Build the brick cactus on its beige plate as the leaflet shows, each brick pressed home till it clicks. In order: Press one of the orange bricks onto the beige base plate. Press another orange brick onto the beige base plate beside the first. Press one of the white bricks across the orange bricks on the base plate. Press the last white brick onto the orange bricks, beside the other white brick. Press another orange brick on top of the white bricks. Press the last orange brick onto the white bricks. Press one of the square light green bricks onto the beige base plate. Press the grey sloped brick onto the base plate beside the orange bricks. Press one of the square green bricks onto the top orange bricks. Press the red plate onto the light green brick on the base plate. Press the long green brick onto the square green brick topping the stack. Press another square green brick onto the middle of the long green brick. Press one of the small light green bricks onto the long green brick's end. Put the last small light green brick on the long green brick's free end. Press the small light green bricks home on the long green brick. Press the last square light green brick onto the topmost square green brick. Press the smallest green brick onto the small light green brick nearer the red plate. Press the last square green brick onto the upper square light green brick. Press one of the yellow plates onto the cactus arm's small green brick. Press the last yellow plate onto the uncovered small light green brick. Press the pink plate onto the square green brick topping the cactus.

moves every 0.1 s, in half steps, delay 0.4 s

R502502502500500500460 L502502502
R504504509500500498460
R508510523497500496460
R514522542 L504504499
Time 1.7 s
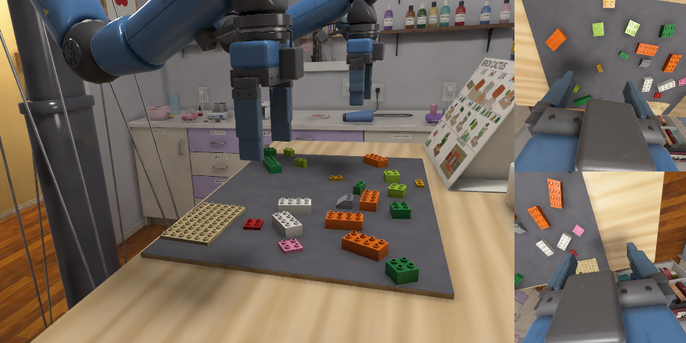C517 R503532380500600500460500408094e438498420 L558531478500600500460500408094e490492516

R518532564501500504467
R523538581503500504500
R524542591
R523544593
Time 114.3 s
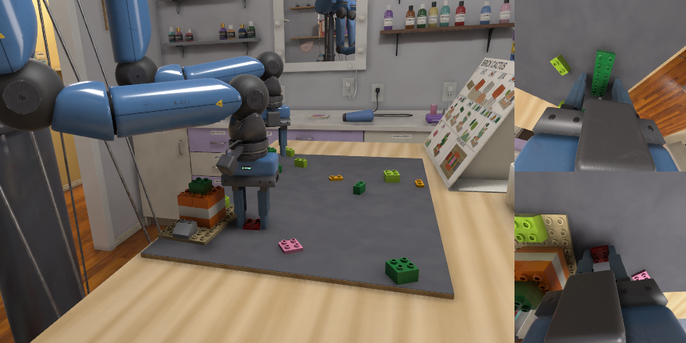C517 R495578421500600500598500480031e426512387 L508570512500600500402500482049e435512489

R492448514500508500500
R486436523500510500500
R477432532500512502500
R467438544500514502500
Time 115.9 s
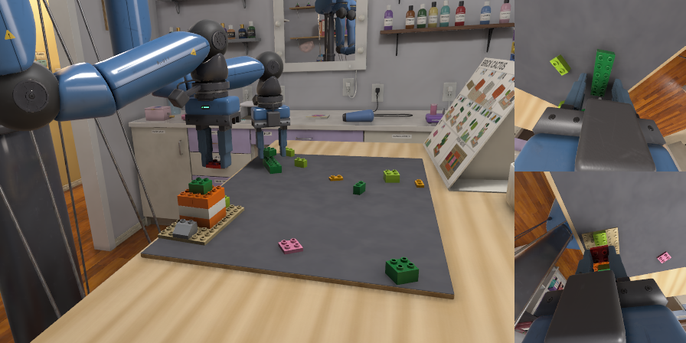C517 R478554442500600500592500461031e424512389 L508570512500600500402500482049e435512489

R501506496
R499510494
R499516496
R502524498
R502536500
R502546500
R502550500
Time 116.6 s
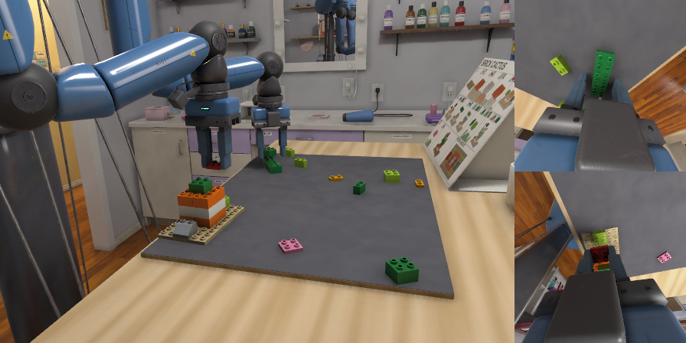C517 R478555442500600500592500461031e423512388 L508570512500600500402500482049e435512489

R504546499
R504534499
R502522500
R502514500
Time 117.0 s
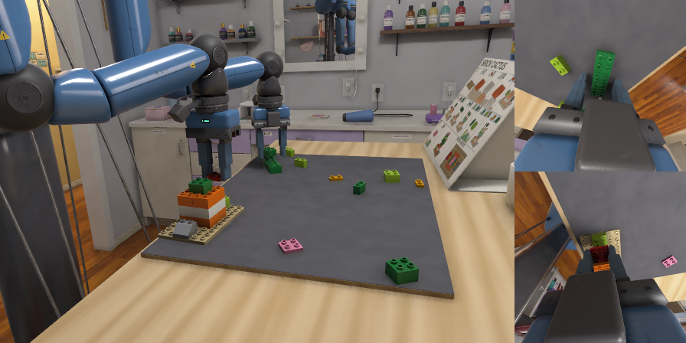C517 R478563442500600500592500461031e422512388 L508570512500600500402500482049e435512489

hold
hold
hold
hold
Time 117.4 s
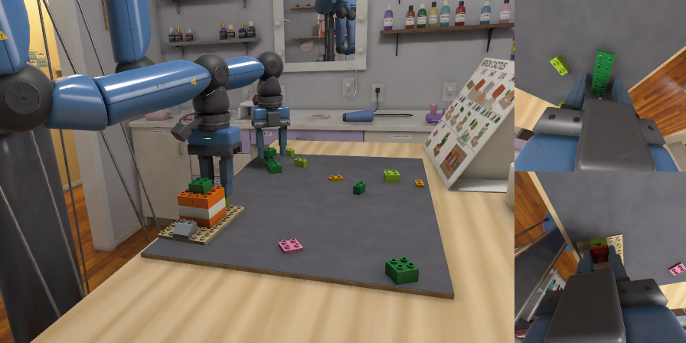C517 R478569441500600500592500461031e422512387 L508570512500600500402500482049e435512489

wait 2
R502504502
R502506502502500500500
R502508502
R502508500
hold
R502506500
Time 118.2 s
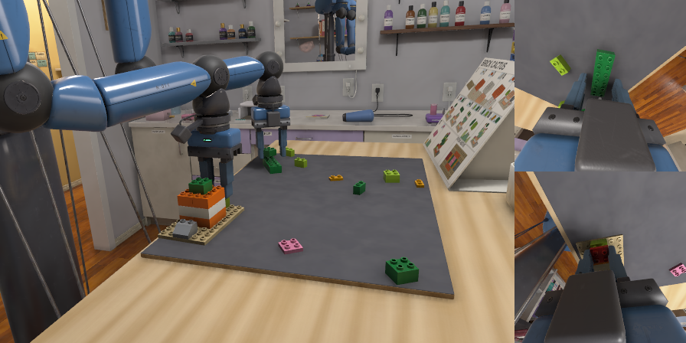C517 R478569442500600500592500461031e422512387 L508570512500600500402500482049e435512489

hold
hold
R502510500
R502516500
R502520500 L502508498
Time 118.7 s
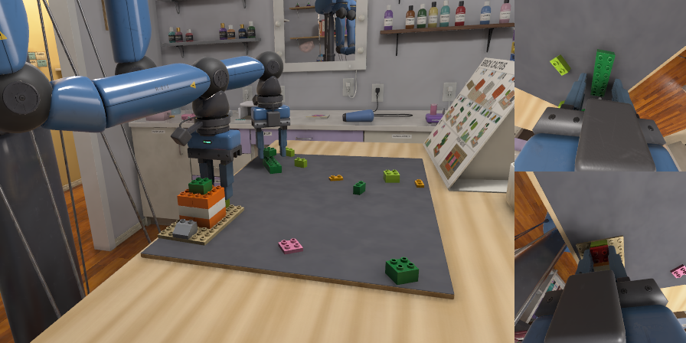C517 R478570442500600501592500461031e422512387 L508570512500600500402500482049e435512489

R502520500 L500516498500498500500
R502520500 L500528500
L504534499
R502514500 L506528499
R502508500 L506516501
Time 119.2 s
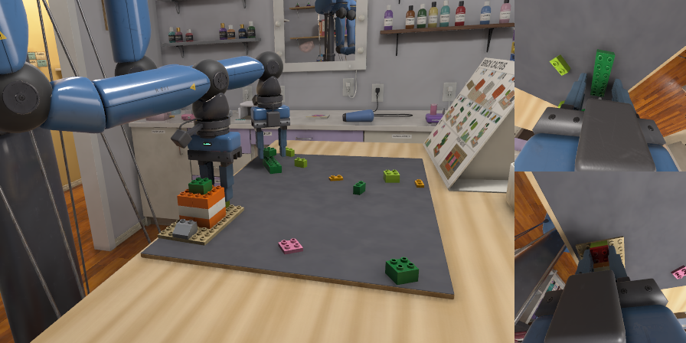C517 R478571442500600500592500461031e422512387 L508570512500600500402500482049e434512489

R502506500 L504508501
R502502500
hold
R502502500500500500500
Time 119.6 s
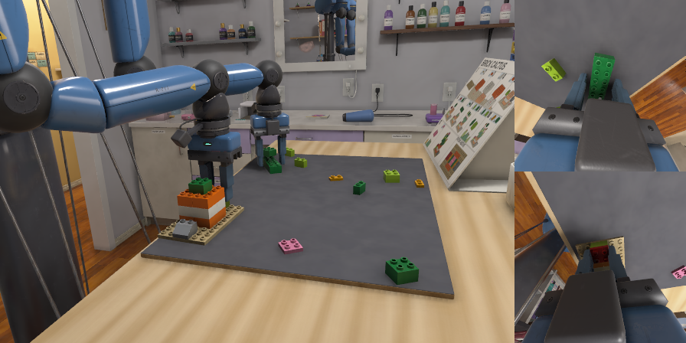C517 R478571442500600500592500461031e422512387 L507576512500600500402500482049e434512489

L502504500
hold
R504502499500500500519 L502504500500500500460
L502504500500500500460
L502504500500500500460
L502504500500500500460
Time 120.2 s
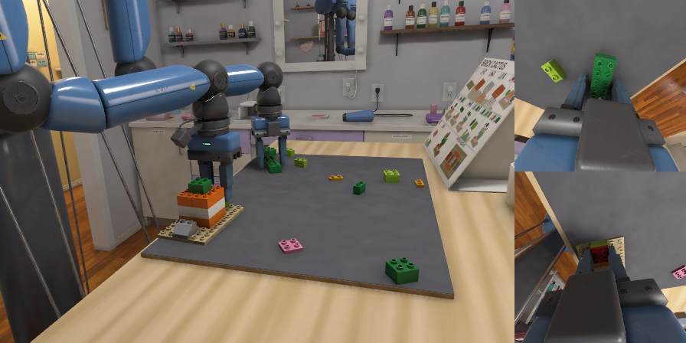C517 R478571442500600500592500461031e422512387 L508576512500600500402500481049e434512489

L502504500500500500469
R502504502
R502502502 L502502498
R502488500 L498494488
R508476497 L491484475500502500500
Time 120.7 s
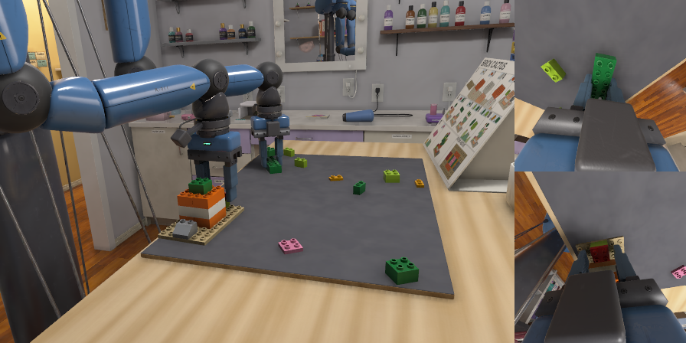C517 R478571442500600501592500461050e422512387 L507576512500600500402500482030e434512489

R532476484500506500500 L482474455500508502500
R561482469498514500500 L476466433500514502500
R579492455498522500500 L469462418500516500500
R589502450500526500500 L466464411498518500500
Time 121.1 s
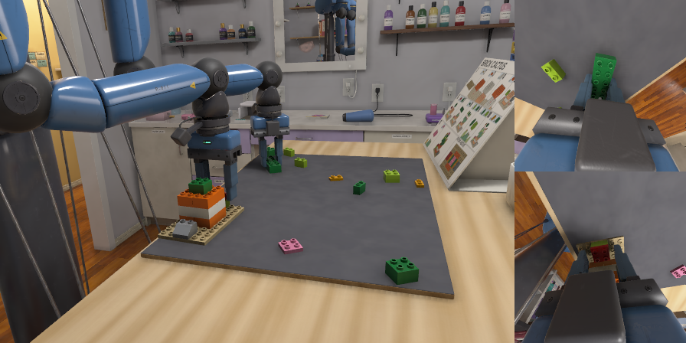C517 R478570442500600500592500461050e422512387 L507575511500600500402500482030e433512489

R590506447500528500500 L465466409498520500500
R590508445500530500500 L463468407498520500500
R589510443500530500500 L461470405498520502500
R587510440498530500500 L463474405498520502500
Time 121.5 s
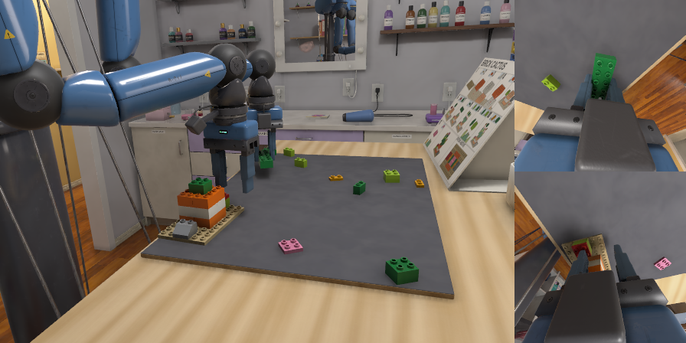C517 R491565434500600500586500450050e429511390 L500566495500600501400501492030e423511490

R584512436498530498500 L465476405498518500500
R582512435500528498500 L462478403498518500500
R579512431500528500500 L462480401498520502500
R576512427500530500500 L462484401498520502500
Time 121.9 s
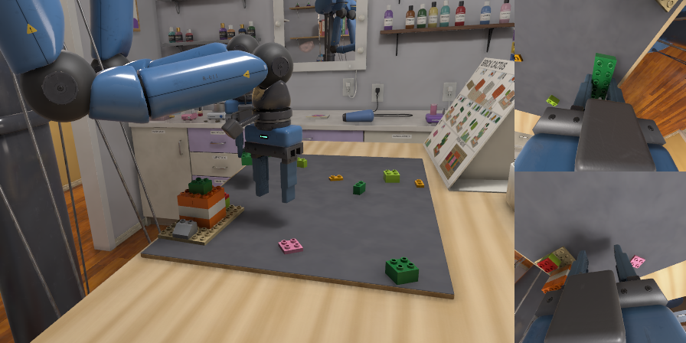C517 R511566422500600501573501432050e441509392 L492558475500600501400500507030e419510496

R574512424500530498500 L462488401498520502500
R569512421498528498500 L462492401498518500500
R562510416498528500500 L465500409498516500500
R556510413500528500500 L472506422498516502500
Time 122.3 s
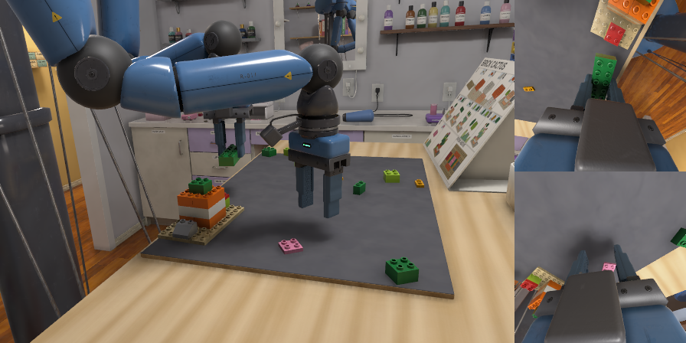C517 R526567409500600500558500419050e451505391 L484553456501600501402500520030e423510501

R544510417500526498500 L480512445498512502500
R532508427500522498500 L488514466
R521506445500516500500 L497510482498502500500
R512506467500510500500
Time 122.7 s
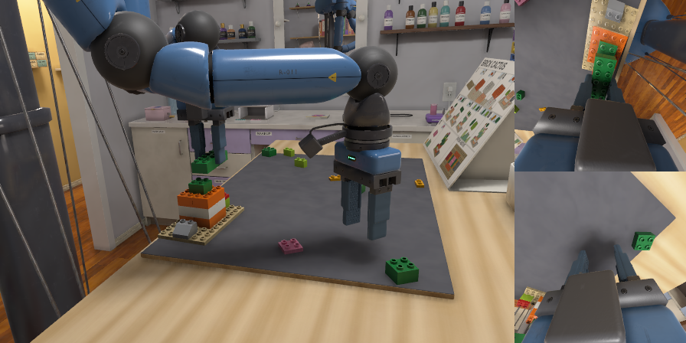C517 R542569389500600500536500407050e468497385 L474551434501600501406500535030e434512496

R507506484
hold
hold
hold
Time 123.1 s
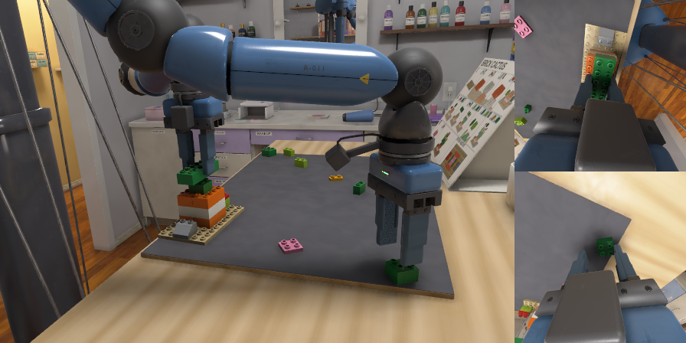C517 R547569375500600501522500402050e472494380 L472553427500600500408500539030e435512494

hold
hold
R510508500 L502504500
hold
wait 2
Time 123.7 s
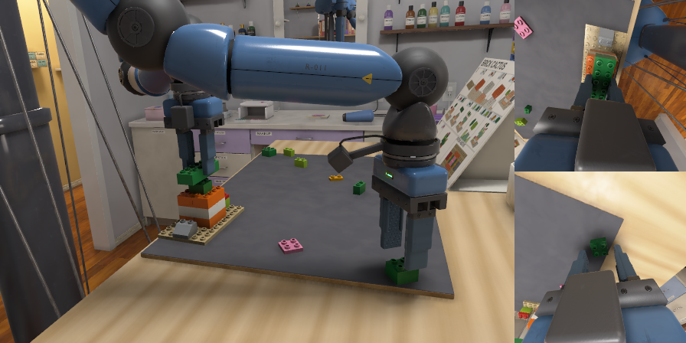C517 R547569374500600500521500402050e472494379 L472553427500600500408500539030e435512494

hold
R506508499
hold
hold
hold
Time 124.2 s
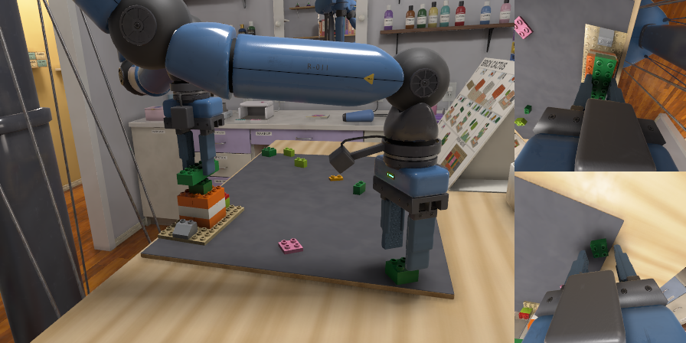C517 R547570374500600500521500402050e473494379 L472553427500600500408500539030e435512494

L504506499
L504510499
L502510498
L502510498
hold
L502506500500500502500
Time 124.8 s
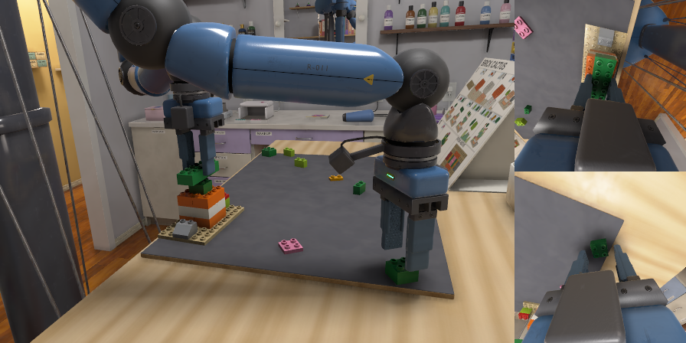C517 R547570374501600500521500402050e473494379 L472553427500600500408500539030e435512494

hold
hold
L502510500
L502516500
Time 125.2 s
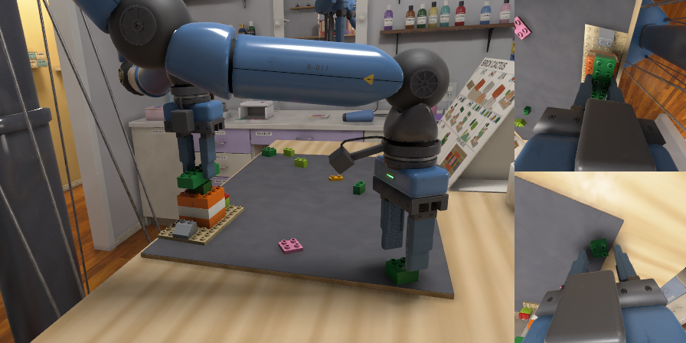C517 R547570374501600500521500402050e473494379 L472554427500600500408500539030e435512494

R506510501 L502520500
R507516503 L502522500
R508528501
R510538498
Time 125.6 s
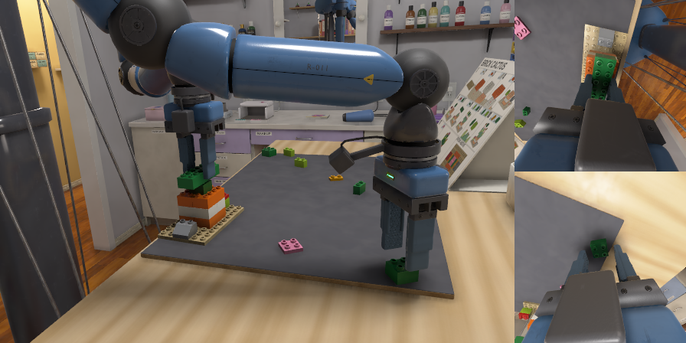C517 R547570374501600500521500402050e473494379 L472554427500600500408500539030e435512494

R510534498 L502514500
R510524498 L502510500
L502506500
L502504500
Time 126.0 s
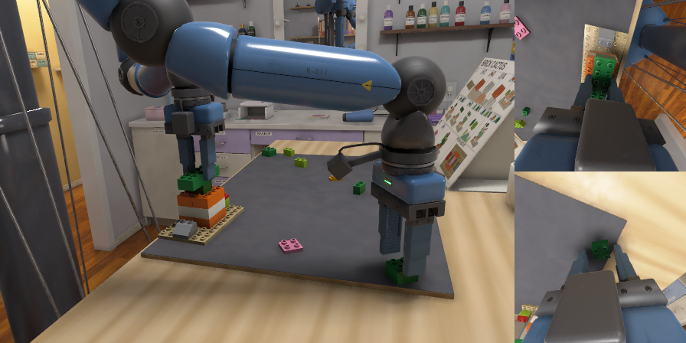C517 R547574374501600500521500402050e474492379 L472555427500600500408500539030e436512494

hold
hold
hold
hold
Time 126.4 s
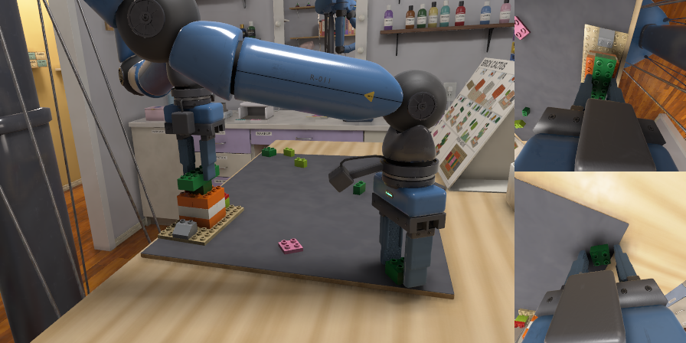C517 R547576374501600500521500402050e475492379 L472555427500600500408500539030e435512494

hold
R506506499
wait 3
R508510499498500500460 L502502500500500500515
R508508499498500500460
R508506501500500500460
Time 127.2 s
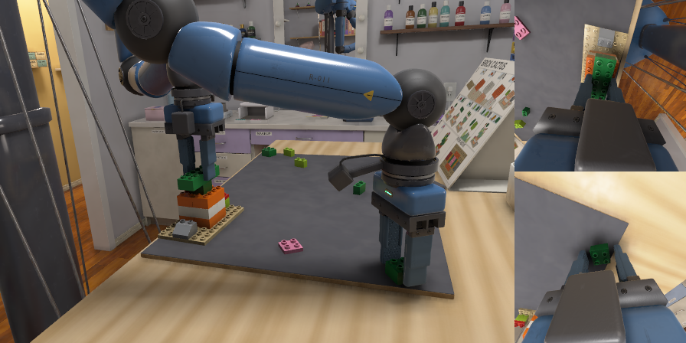C517 R547576374501600500521500402050e475492379 L472555427500600500408500539030e435512494

hold
R506508499500500502461
hold
R502502502 L504496499
R493490507500502500500 L504482499
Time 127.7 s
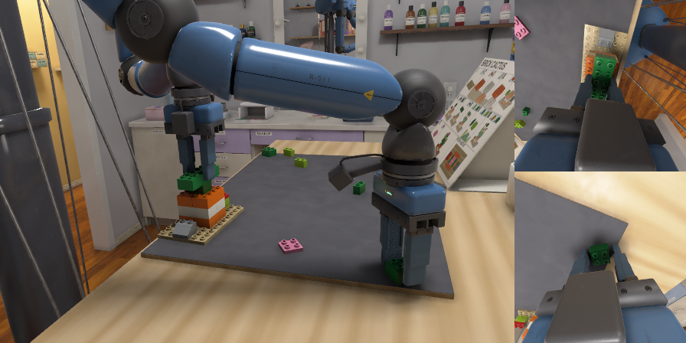C517 R547576374501600499521499402039e475492380 L472555427500600500408500539031e435512494

R477474518500506500500 L509472515500492500500
R459462532500510500500 L520474543500478500500
R441456545500516500500 L531484570502464500500
R428456553500518502500 L539498582502450500500
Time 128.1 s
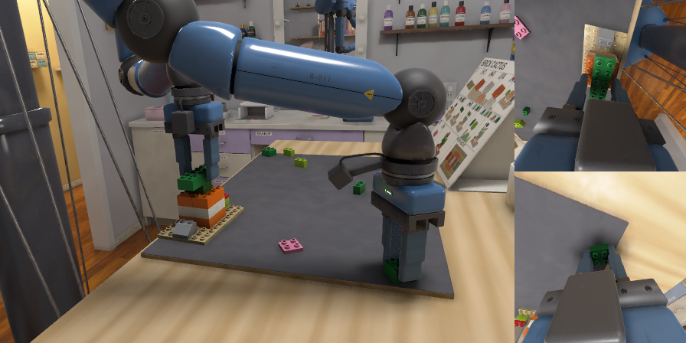C517 R546575374500600500521500402030e475492380 L472554427500600500408500539045e435512494

R423460558500520502500 L542508588500442500500
R421466559500520502500 L542514590500440500500
R421470559500520502500 L542516590502440500500
R419472559502520502500 L542518588502440500500
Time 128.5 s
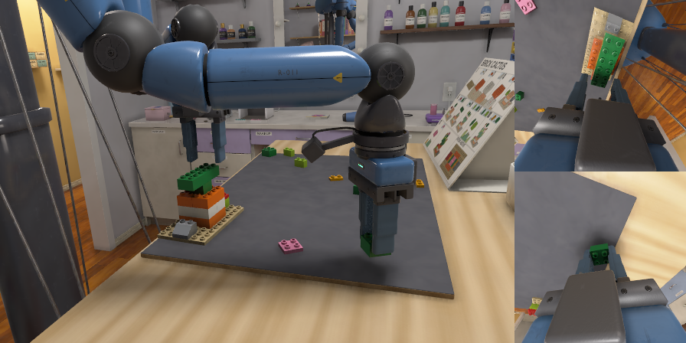C517 R535565382501600499511499401030e456504384 L477548438500600500402500519045e431511498

R417474560502520502500 L542520588502440500500
R416478562500520502500 L542520588502440500500
R418480561500520500500 L542522590502440500500
R416482562500522500500 L544522590502440498500
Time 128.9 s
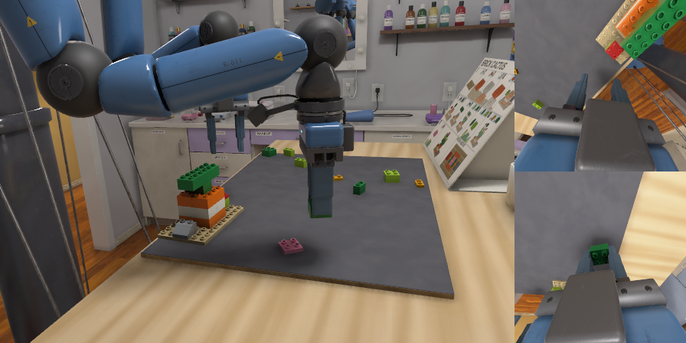C517 R517556395500600499496499400030e439509387 L485550458499600499403499474045e422510499

R416486562500522502500 L544522588502440500500
R416488562502520502500 L544524588502438500500
R419492559502518502500 L542526588504438499500
R428498553502518502500 L542524588504440499500
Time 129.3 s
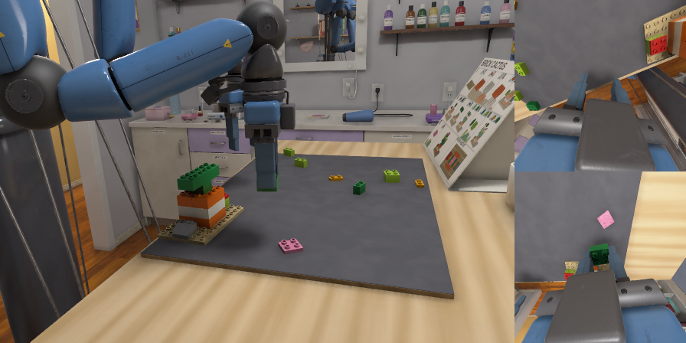C517 R498550408501600499481499402030e425512386 L494554478499600499425499434045e421510493

R445502542500514502500 L542524590502440500500
R463506529500508502500 L544526590502440500500
R483508517502506502500 L544526590502440500500
R495508507 L544526590502440500500
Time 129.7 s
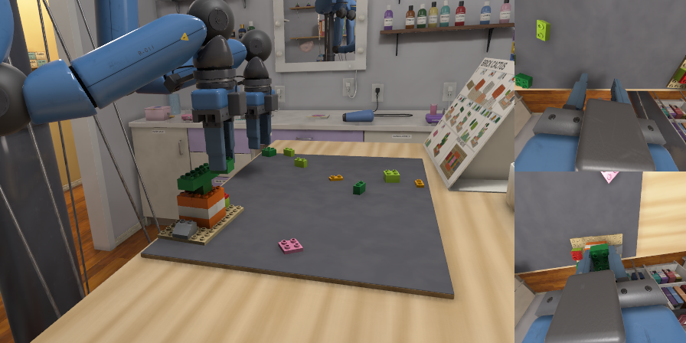C517 R479547421501600499467500406030e415512382 L502558497500600500462500407045e428511489

L544526590502440500500
L544526590502440500500
L541524584502442500500
L536522575500448500500
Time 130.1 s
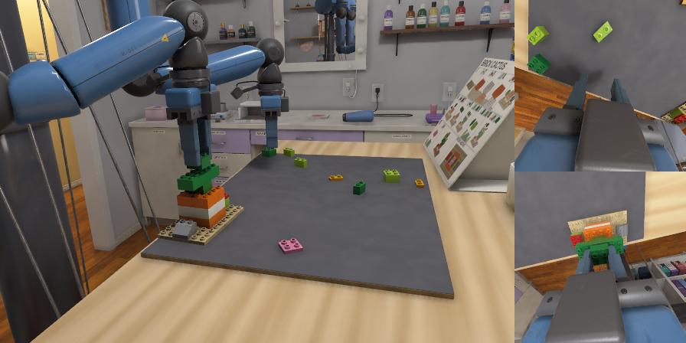C517 R472548427500600500461500408030e413512380 L511563517500600500507500400045e440512491

L529520560500460500500
L521514539502474500500
L512508520502486500500
L506504509
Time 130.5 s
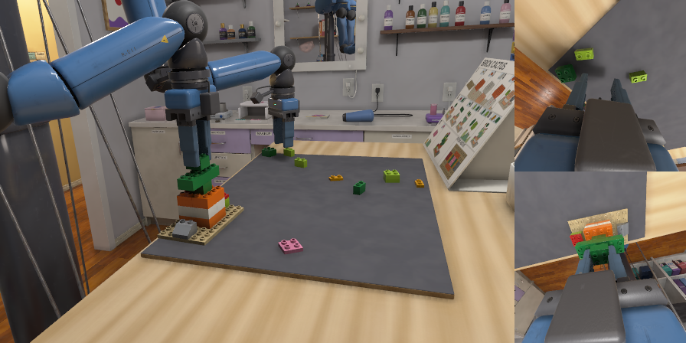C517 R472548427500600500461500408030e413512380 L518567534500600500545500411045e450511496

hold
hold
hold
hold
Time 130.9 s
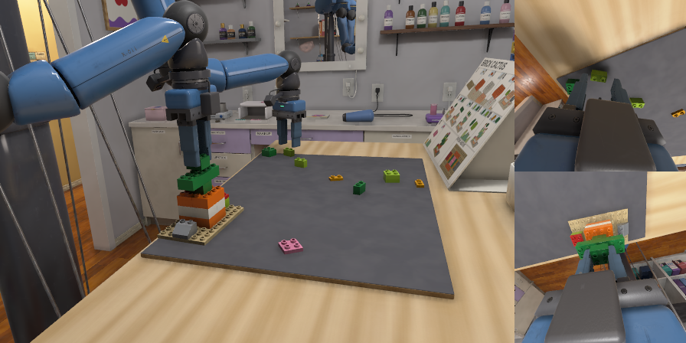C517 R472548427500600500461500408030e413512380 L522570543500600500564500423045e457509502

hold
hold
R504506499498498500500
R504510499
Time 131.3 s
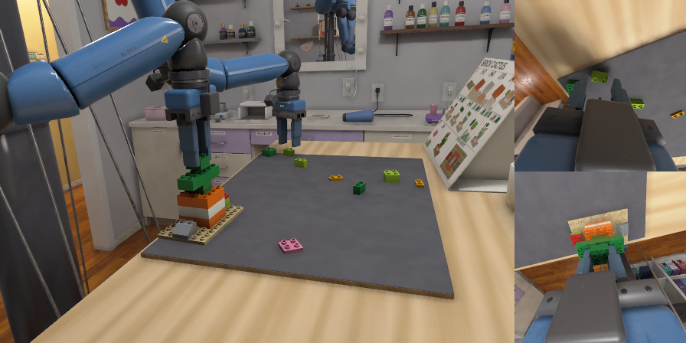C517 R472548427500600500461500408030e413512380 L522570543500600500564500423045e457509502

R504510501
R502510502
hold
R504506499
hold
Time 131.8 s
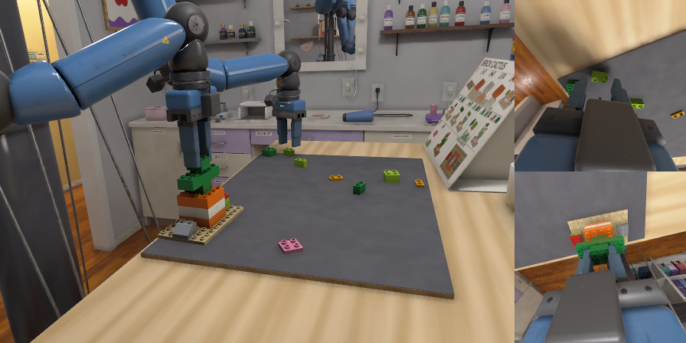C517 R472549427500600499462499408030e414512380 L522570543500600500563500423045e457509502

hold
hold
R504512499 L504504499500500500496
R502518500
R502520500 L502510500
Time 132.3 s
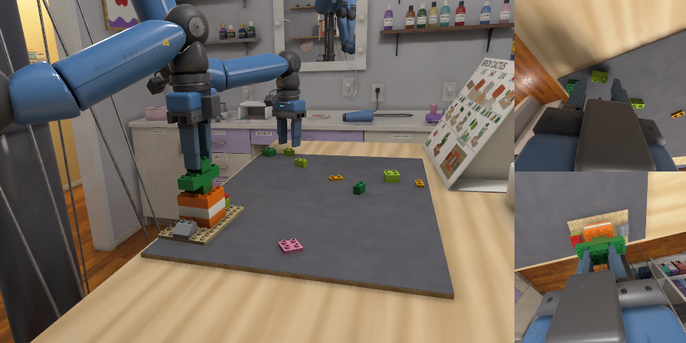C517 R472549427500600499462499408030e414512380 L522570543500600500563500423045e457509502

R504522499 L500516500500498500500
L502526500
L504534501
R504516499 L506530501
R504512499 L506518501
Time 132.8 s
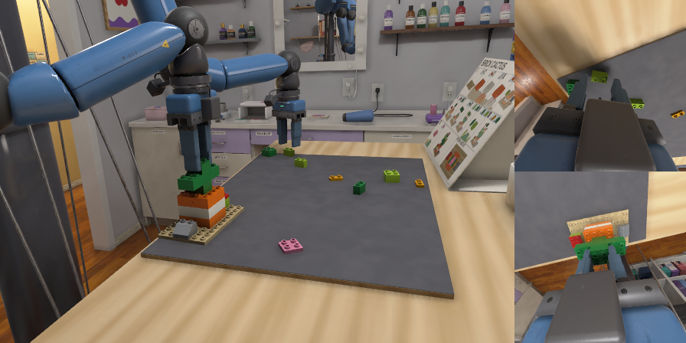C517 R472550427500600499462499408030e413512380 L522570543500600500564500423041e457509501

R504508499
R502506500
R502504500 L504504499
hold
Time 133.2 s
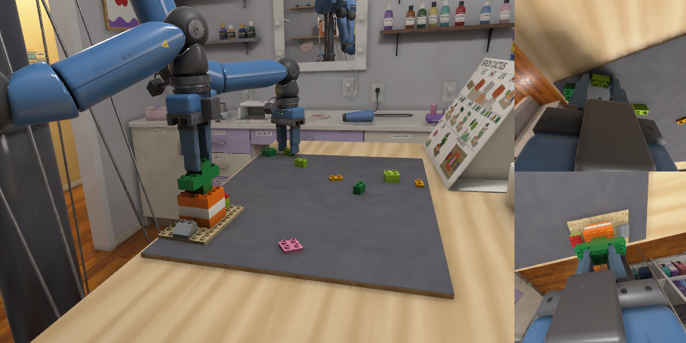C517 R472550427500600499462499408030e413512380 L522576543500600500564500423041e457509502

hold
L502504502
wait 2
R504504499500500502513 L504504499500500500460
hold
R502504500500500500500
hold
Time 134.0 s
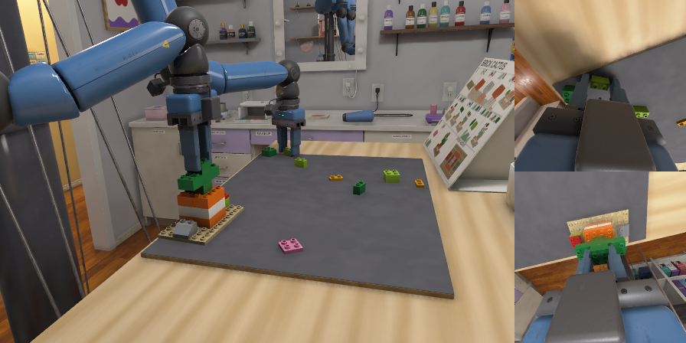C517 R472550427500600499462499408030e413512380 L522576543500600500564500423041e457509501

hold
hold
hold
hold
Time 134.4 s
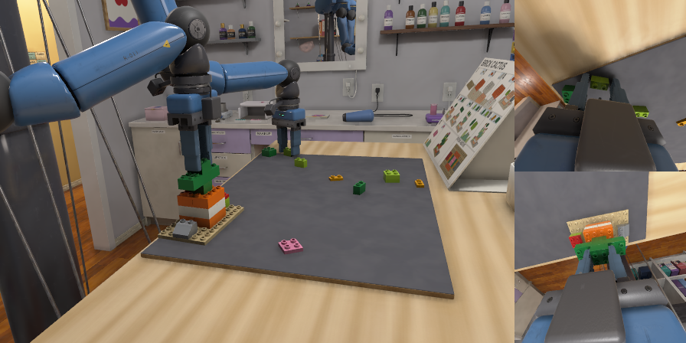C517 R472550427500600499462499408030e413512380 L522576543500600500564500423041e457509501

R504496499502500500500 L503498495500502500500
R504480501503500495500 L508488486500504500500
R504464489505502493500 L509474472500514500500
R504456465506504491500 L508462454500532502500
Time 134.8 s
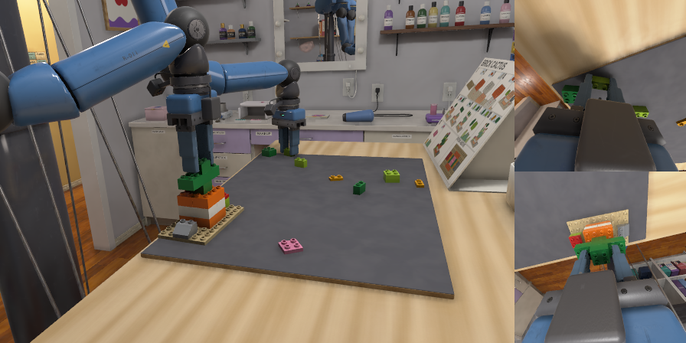C517 R472550427500600499462499408043e413512380 L522576543500600500564500423030e457509501

R499472435503508493500 L505456436500546502500
R494504410496512503500 L499454425500554500500
R493538404496516509500 L491458418498556500500
R495566414496518509500 L487464417498558502500
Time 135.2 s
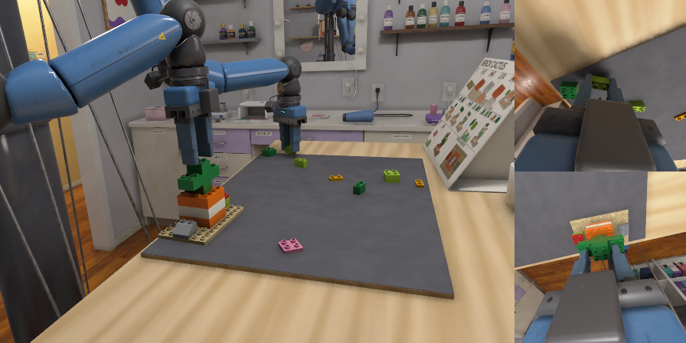C517 R472544425504600503461504408043e410511379 L523571539500600500557500418030e455510499

R496582432495518507500 L485470415498558502500
R500584455496516503500 L481476416498558500500
R501572473498512500500 L477478417498558500500
R501552486500508500500 L473480415500558500500
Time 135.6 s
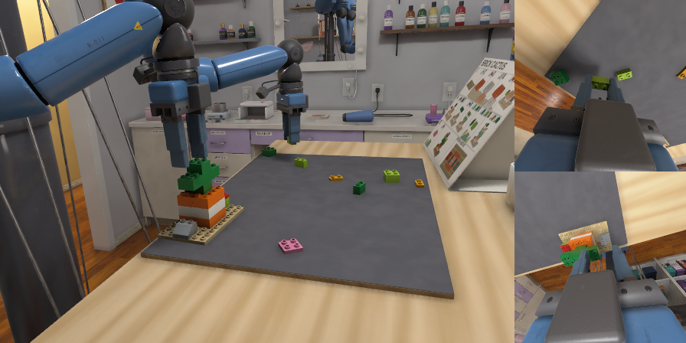C517 R471546406502600502452502413043e400510378 L522560522500600501520500402030e449511494

R501530494500506500500 L468482414500558500500
R502514498 L466486415498558502500
L467488417498558502500
L465490417498558500500
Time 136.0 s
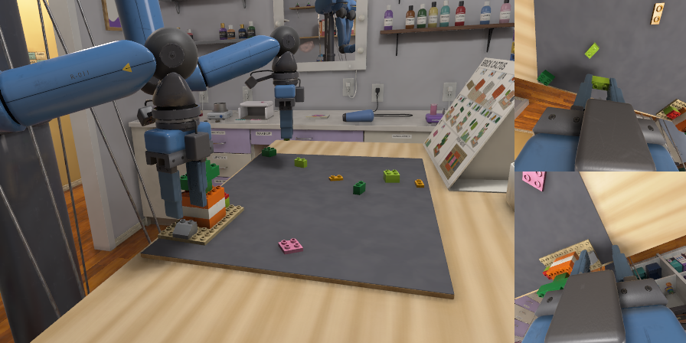C517 R470562398499600500443500418043e396509379 L517554503500600500475501403030e441512490

L461492418498558500500
L461494418498556502500
L459494418498558502500
L455494421498558500500
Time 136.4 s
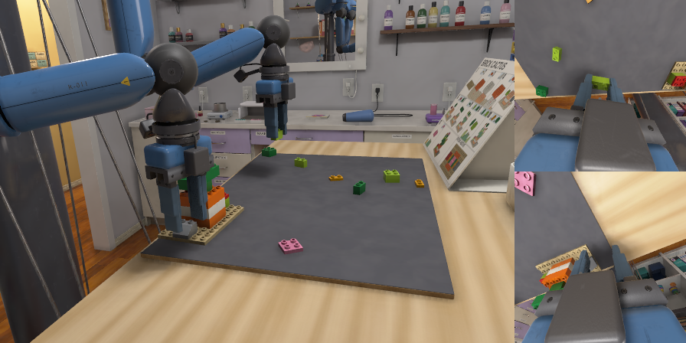C517 R470564397500600500441500419043e396509379 L509550484500600501436501424030e434512490

L453498421498558500500
L451500421498558502500
L449500422500558502500
L448500424498558500500
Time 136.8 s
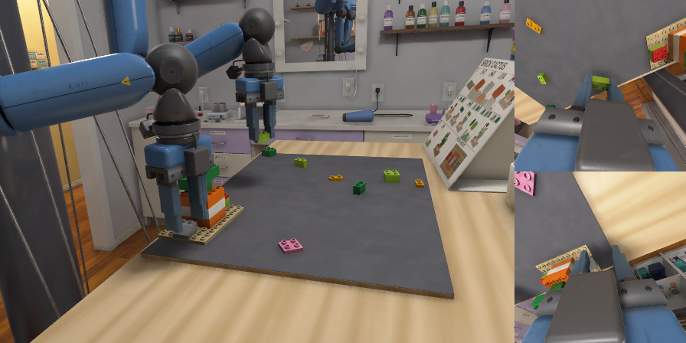C517 R470564397500600500441500419043e396509379 L499547466500600501409500459030e430512493

L449500430498554500500
L453502439498548502500
L461504452498538502500
L474504468498526500500
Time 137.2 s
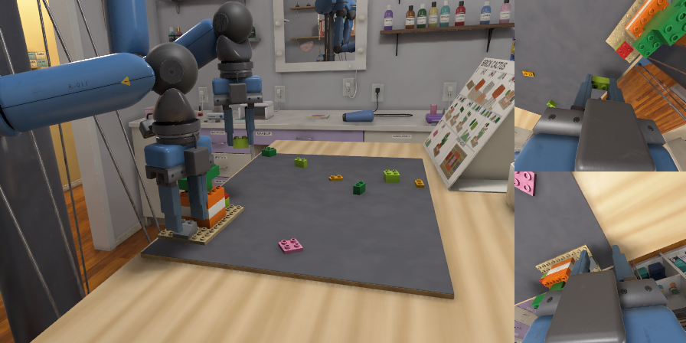C517 R470564397500600500441500419043e396509379 L489546452500600501400500497030e430511496

L487504482500514500500
hold
hold
hold
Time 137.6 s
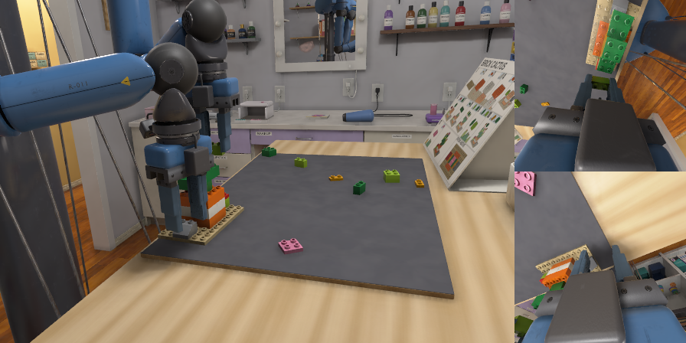C517 R470564397500600500441500419043e396509379 L477546438500600500406500535030e433512497

hold
hold
hold
L502510498
